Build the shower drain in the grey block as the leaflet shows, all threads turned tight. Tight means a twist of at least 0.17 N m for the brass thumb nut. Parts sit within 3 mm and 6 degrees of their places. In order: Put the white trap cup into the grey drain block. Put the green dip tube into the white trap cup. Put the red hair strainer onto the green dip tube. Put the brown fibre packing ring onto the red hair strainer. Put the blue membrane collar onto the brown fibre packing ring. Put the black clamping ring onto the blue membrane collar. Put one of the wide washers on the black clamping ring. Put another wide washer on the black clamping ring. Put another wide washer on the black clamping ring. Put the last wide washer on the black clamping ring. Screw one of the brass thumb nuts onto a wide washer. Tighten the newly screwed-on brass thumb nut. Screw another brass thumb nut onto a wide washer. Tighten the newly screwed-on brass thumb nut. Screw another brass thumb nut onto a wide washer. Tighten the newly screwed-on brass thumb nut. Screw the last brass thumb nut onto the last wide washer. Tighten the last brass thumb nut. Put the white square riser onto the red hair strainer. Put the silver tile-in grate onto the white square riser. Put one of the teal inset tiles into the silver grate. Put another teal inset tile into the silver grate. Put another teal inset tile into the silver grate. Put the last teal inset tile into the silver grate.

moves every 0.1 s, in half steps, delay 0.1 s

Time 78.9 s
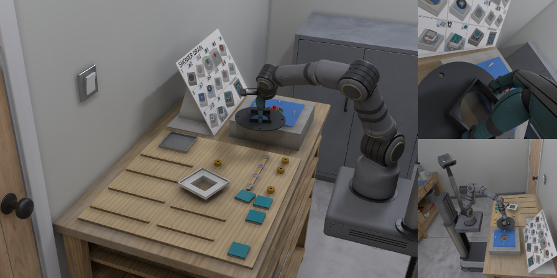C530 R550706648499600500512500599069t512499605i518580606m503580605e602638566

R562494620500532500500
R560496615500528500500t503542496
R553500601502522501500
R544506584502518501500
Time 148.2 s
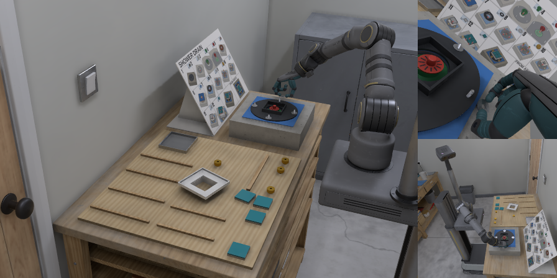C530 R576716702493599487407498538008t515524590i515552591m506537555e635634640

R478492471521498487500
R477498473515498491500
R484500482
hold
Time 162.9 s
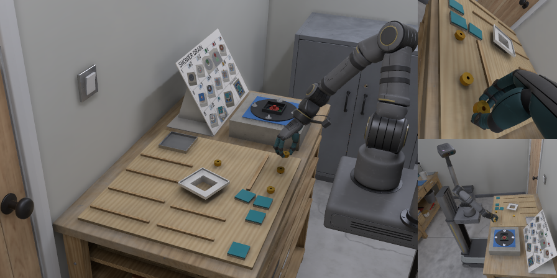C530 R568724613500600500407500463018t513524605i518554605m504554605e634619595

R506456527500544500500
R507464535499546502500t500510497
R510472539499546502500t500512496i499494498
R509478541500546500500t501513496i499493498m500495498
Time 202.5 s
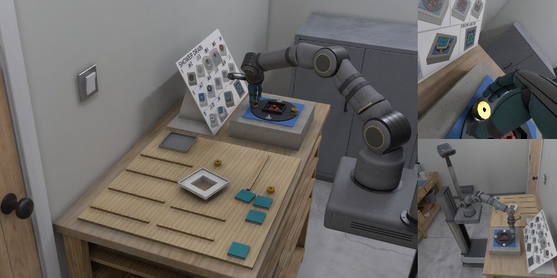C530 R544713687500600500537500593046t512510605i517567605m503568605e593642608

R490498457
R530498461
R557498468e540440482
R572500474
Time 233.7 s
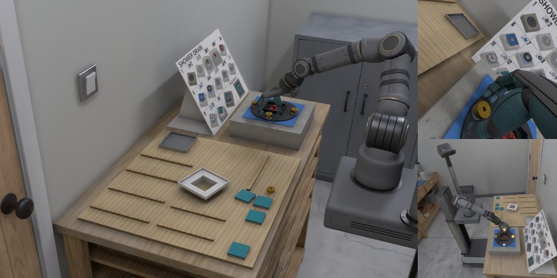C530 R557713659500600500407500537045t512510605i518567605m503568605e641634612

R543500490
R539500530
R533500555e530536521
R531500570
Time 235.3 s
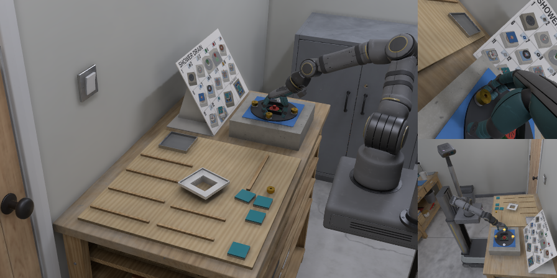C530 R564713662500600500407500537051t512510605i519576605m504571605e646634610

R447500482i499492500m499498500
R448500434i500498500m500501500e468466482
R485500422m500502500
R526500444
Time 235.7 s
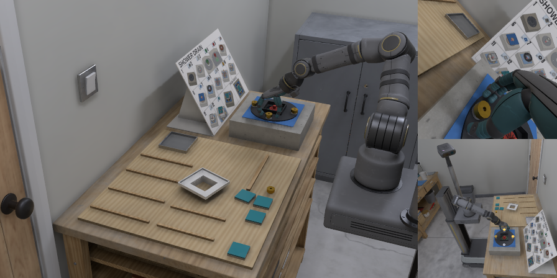C530 R557713658500600500407500537045t512510605i518567605m503568605e641634612

R543500490i500501500
R539500530
R532500557
R528500571m498494499
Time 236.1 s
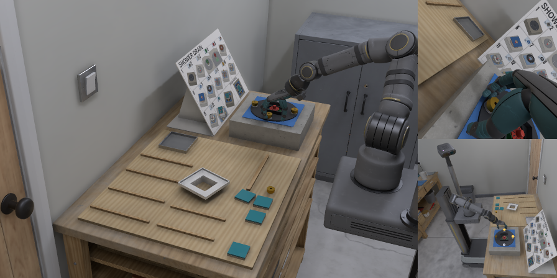C530 R562713656500600500407500537050t512510605i518568605m507577606e645632608

R502502562m497488499
R476502546i497491500m498491499
R464500524i498492500m499498500
Ri500498500m500501500
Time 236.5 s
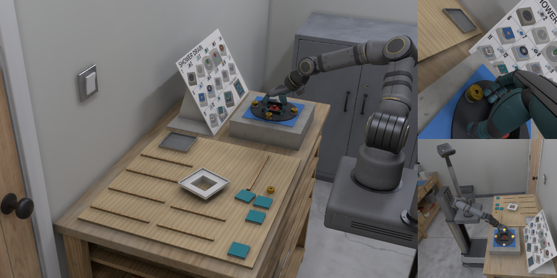C530 R562713666500600499407500537045t512510605i518569605m503567605e645637613

hold
Ri501501500
Rm500501500
R496500494i500501500
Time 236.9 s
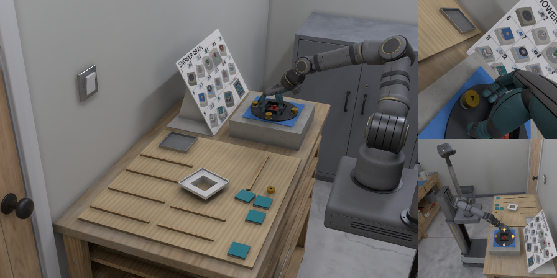C530 R560713666500600500407500538046t512510605i518568605m503568605e643637614

R480500459
R471500425
R493500419
R526500444
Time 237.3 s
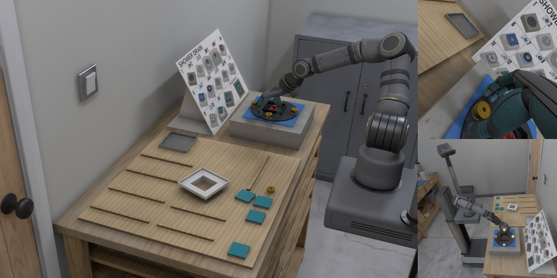C530 R557713658500600500407500537046t512510605i518569605m503569605e641634612

R543500490
R539500530
R533502555
R528502571m498494500e521540526
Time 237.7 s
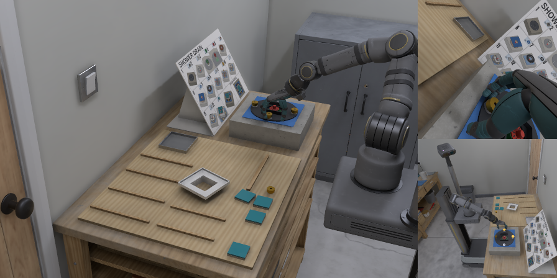C530 R562713656499600500407500537050t512510605i518569605m506577606e645631608

R502502562m498488499
R473502538i497491500m499491499
R447500482i498492500m500498500
R448500434i500498500m500501500
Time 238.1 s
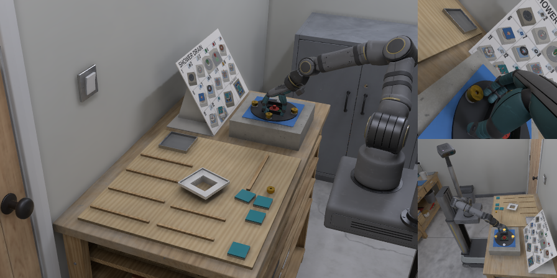C530 R562713665500600499407500537045t512510605i518569605m503566605e645637613

R485500424
R525500446m500502500
R543500490i500501500
R539500530
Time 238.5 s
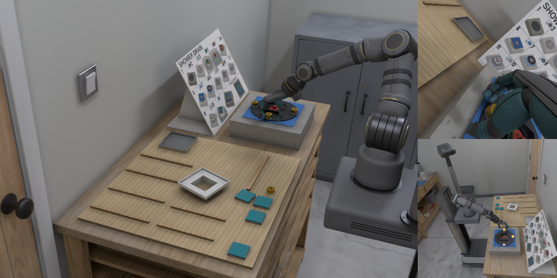C530 R560713654500600500407500538046t512510605i518568605m504569605e642631608

R533500555
R529500569m498493500
R504500562m498488499
R472502540i497491500m499491499
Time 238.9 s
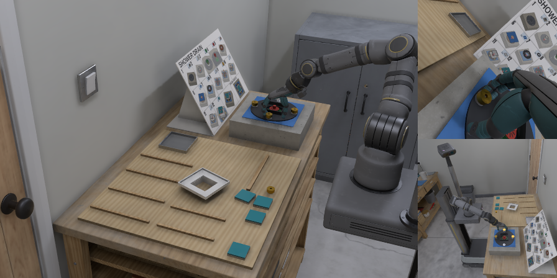C530 R564713662500600500407500537052t512510605i520577605m504571605e647635610

R446500484i498491500m499499500e462492508
R448500434i500498500
R485500422
R526500444m500501500
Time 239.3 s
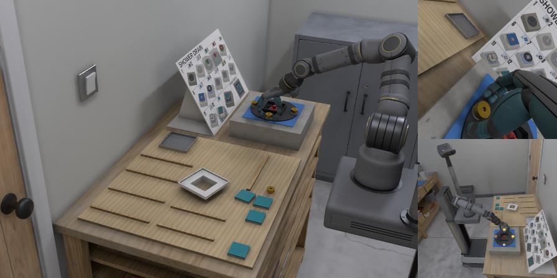C530 R557713658500600500407500537045t512510605i517567605m503568605e642635612

R543500490i500501500
R539500530
R532500557
R528502571m498494499
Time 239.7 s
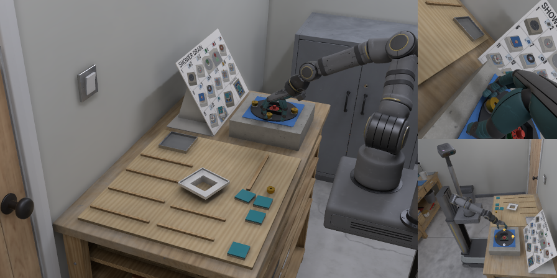C530 R562713656499600500407500537050t512510605i518568605m506577606e645632608

R504502562m498488499
R473502538i498491500m499492499
R447500482i499492500m500499500
R446500433i500498500
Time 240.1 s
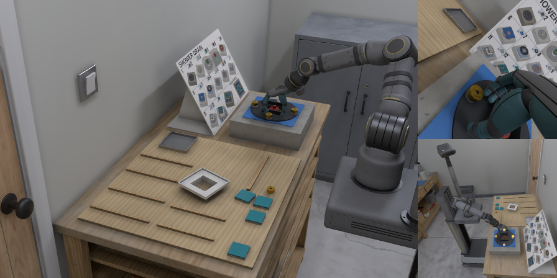C530 R562713665500600499407500537045t512510605i518569605m503567605e645637613

R485500422
R526500444i500501500m500501500
R545500491e541500485
R539500530
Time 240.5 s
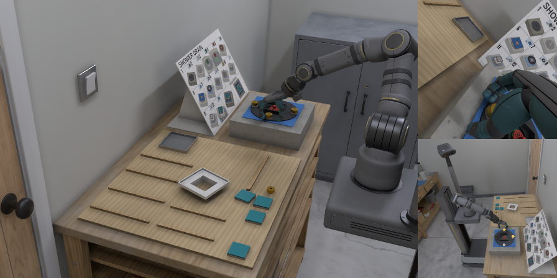C530 R560713654500600500407500538046t512510605i518568605m504568605e642631608

R532500557
R528500571m498495500
R504502562m497488499
R472502540m498491499
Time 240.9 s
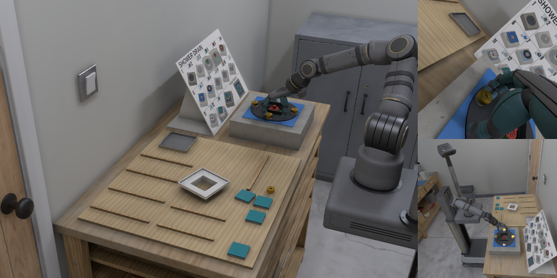C530 R564713662500600500407500537052t512510605i520577605m504571605e647635611

R446500484i498492500m499498500
R448500434i500498500m500501500
R485500422
R526500444
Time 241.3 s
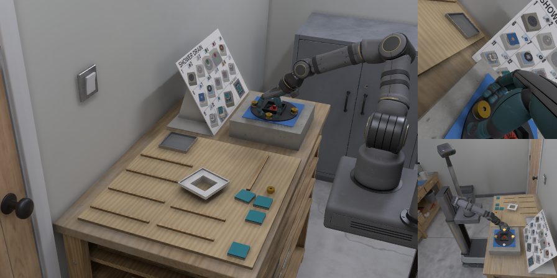C530 R557714658500600500407500537045t512510605i517568605m503567605e642635612

R543500490i500501500
R539500530
R532500557
R528500571m498495500e521542526
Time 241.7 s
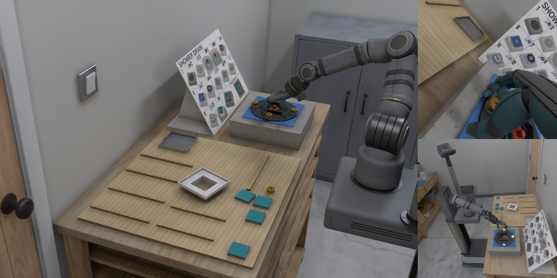C530 R562713656499600500407500537050t512510605i518568605m506576605e645632608

R504500562m497488500
R473500538i497491501m498491500
R446500484i498492500m499498500
R448500434i500498500m500501500
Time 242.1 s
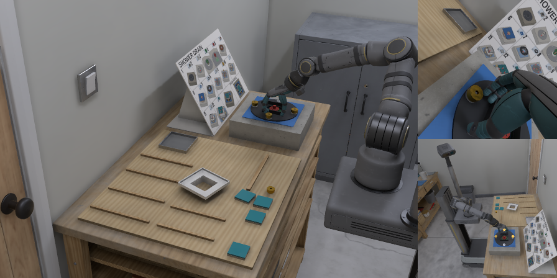C530 R562713665500600499407500537045t512510605i518569605m503566605e646638613

R485500422
R526500444
R543500490i500501500m500501500
R539500530
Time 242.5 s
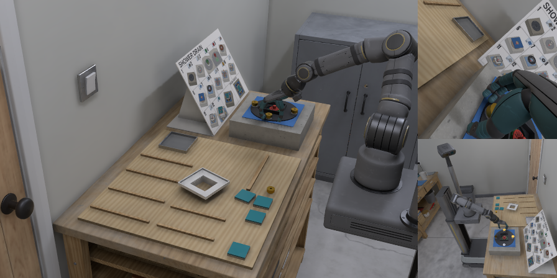C530 R560713654500600500407500538046t512510605i518568605m503568605e643631609

R532500557
R528500571m498494499
R505502565m497489499
R478502556m498488498
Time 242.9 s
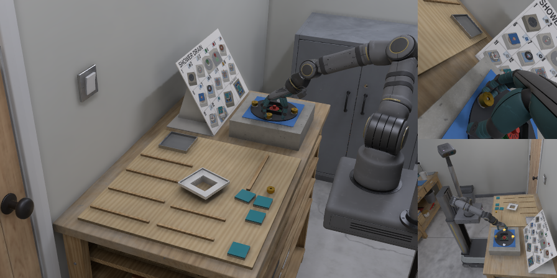C530 R563713660500600499406500535052t512510605i523574605m504574606e647635611

R469502532i495491500m499495499
Ri499497500m499500500
Ri500499500m500502501
Ri500501500
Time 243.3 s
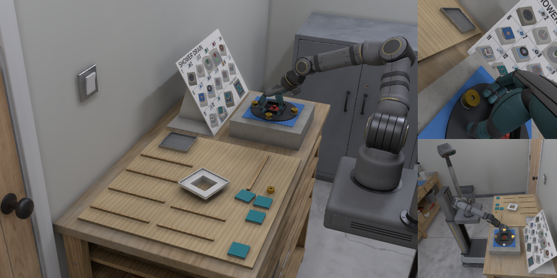C530 R560714666500600499407500537045t512510605i517568605m503567605e643638614

Rm500502500
R496500498t500503500i500497500m500497500
R494500489t500505500i500495500m500495500
R489500480
R489500474t500505500i500495500m500495500
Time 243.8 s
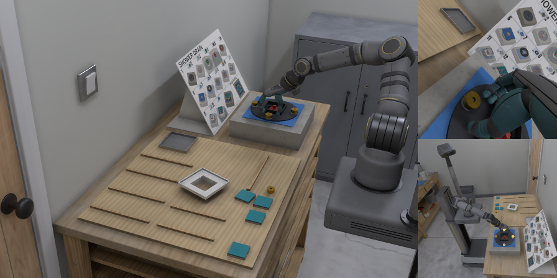C530 R560714665500600500407500538040t512513605i517565605m503565605e643638614

R489500476500492500500t500504500i500495500m500495500
R492500483500454500500t500504500i500495500m500495500
R494500493500412500500t500504500i500495500m500495500
R498498499500380500500t500505500i500495500m500495500e511638570
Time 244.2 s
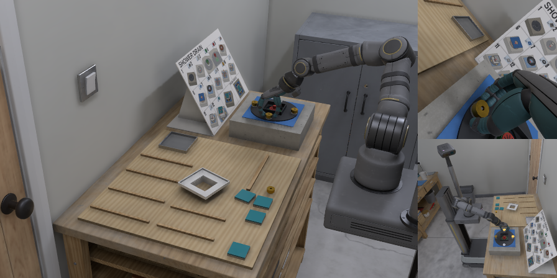C530 R558714661500600500403500524029t512518605i517559605m503559605e643638614

R499500502499368502500t500505500i500495500m500495500
R500500500499364502500t500505500i500495500m500495500
R501502498499370502500t500500499i501500500m500495500
R502502496500408500500t500499500m500495500
